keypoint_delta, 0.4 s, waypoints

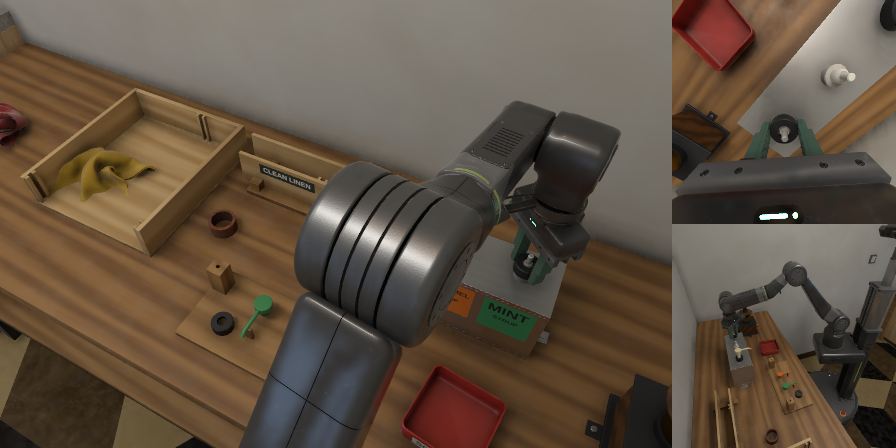R 279 639 464, 0 100 0, -33 0 94, 37. Camera 805, -1 76 65, 100 1 0

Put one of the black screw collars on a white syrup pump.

R500507501472500502528501497
